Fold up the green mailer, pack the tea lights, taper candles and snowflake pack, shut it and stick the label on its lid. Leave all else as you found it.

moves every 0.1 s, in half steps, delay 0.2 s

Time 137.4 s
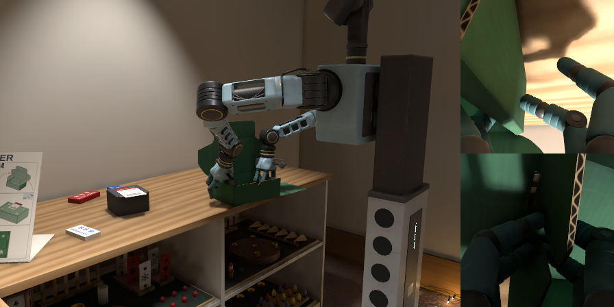C510 R536613655492599491437488423000t518501627i519515630m481507627r481490627e610532676 L486607623473588539418500442105t518527631i519405613m481466632r481490618e488516539

L503516499e503508509
L503516499m500505500r500498500e503508509
L503514499502500501500e502502508
Li500499499e501504506
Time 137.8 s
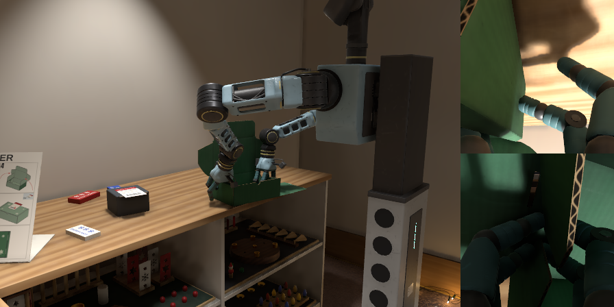C510 R536613655492599491437489423000t518501627i519515630m481507627r481490627e610532676 L486609623472588539419500442105t518527631i519405613m481466632r481488616e488517540

Li500498498
Lm500504500
Li500498498r500497498
hold
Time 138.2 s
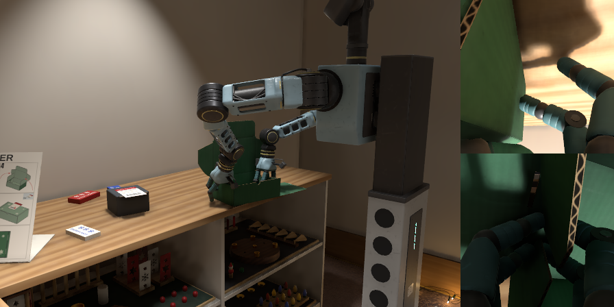C510 R536613655492599491437488423000t518501627i519515630m481507627r481490627e610532676 L486610623472587540419501442106t518527631i519404612m481467632r481488617e488517540

hold
L501510498
L503512499
L503516499
L501518498502502504500
L501522498i500502502
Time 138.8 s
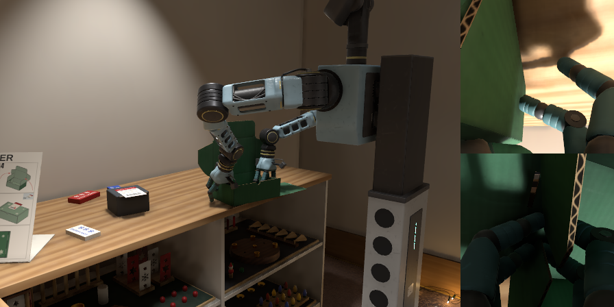C510 R536613655492599491437488423000t518501627i519515630m481507627r481490627e610532676 L486610623472588540419501442108t518527631i519403610m481467632r481488617e489517540

L501524498
L501524498502502504500i500502502
Li500503503
L498522499503502507500i500504503
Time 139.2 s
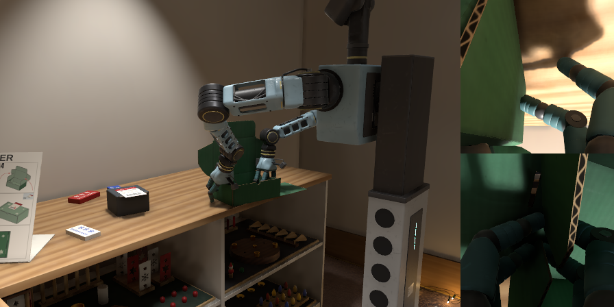C510 R536613655492599491437488423000t518501627i519515630m481507627r481490627e610532676 L487610623472587540419501441106t518527631i519404612m481467632r481489617e489518540

Li500503503r500498499
hold
hold
hold
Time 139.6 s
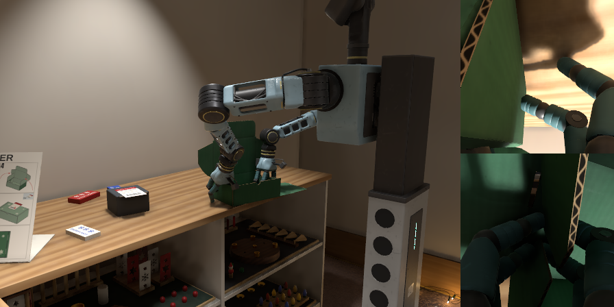C510 R536613655492599491437488423000t518501627i519515630m481507627r481490627e610532676 L487611623473588540419502441102t518527631i519408615m481468632r481489617e489518541

hold
Li500496496m500503500
Lm500504500
hold
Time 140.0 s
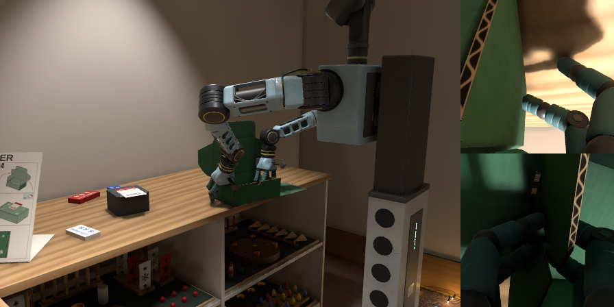C510 R536613655492599491437488423000t518501627i519515630m481507627r481490627e610532676 L487611624471587539420501441101t518527631i519409616m481468632r481491618e489519541

Li500499499m500504500
hold
Li500501500
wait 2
Li500500501m500512499
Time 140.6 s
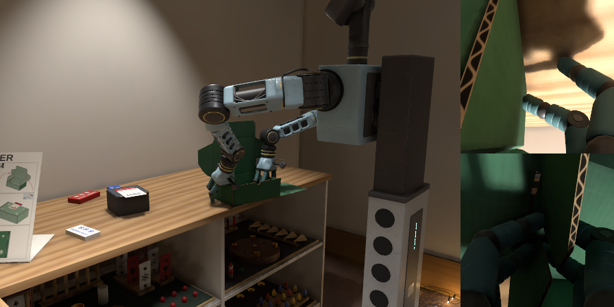C510 R536613655492599491437488423000t518501627i519515630m481507627r481490627e610532676 L487611624471587539420500441103t518527631i519408615m481469632r481491618e489519541

Li500502502m500511500
Li500503503
Li500501501
Li500498499
Li500495496
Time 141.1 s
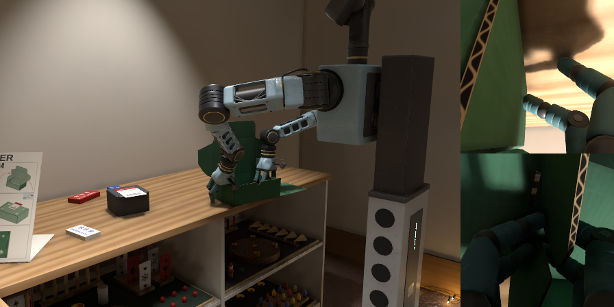C510 R536613655492599491437488423000t518501627i519515630m481507627r481490627e610532676 L487611624471587540419501441100t518527631i519411618m481471633r481491618e489519541

Li500494494
hold
hold
Lt500519500
Lt500524501
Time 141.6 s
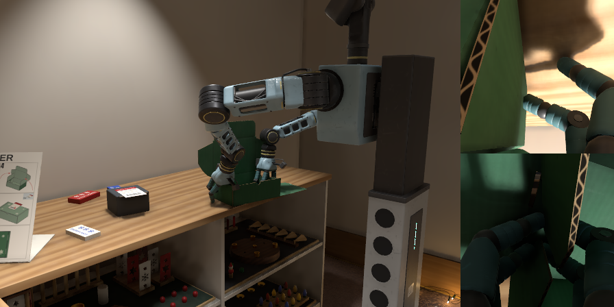C510 R536613655492599491437488423000t518501627i519515630m481507627r481490627e610532676 L487611624471587540419501441105t518527631i519405613m481471633r481491618e489519541

Lt500525499
Lt500525496
Lt500521495
Lt500517495
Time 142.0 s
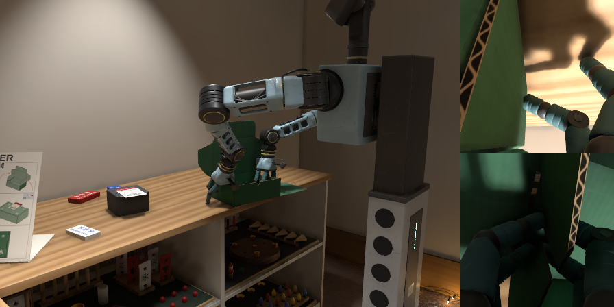C510 R536613655492599491437488423000t518501627i519515630m481507627r481490627e610532676 L487611624471587540419501441112t518549632i519405612m481471633r481491618e489519541

Lt500513496
Lt500510496
Lt500510496
Lt500509495
